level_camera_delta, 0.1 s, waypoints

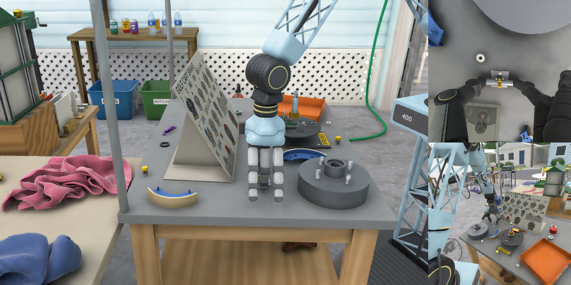R 123 529 881, 0 100 0, -4 0 -100, 54, tips 0 -40 176, 30 122 160, 0 37 178, -30 121 160. Base. Camera 555, 0 44 90, 100 1 0

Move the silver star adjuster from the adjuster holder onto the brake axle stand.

R500490500501501500485t500511498i500490508m500485497r500490508 B499500500
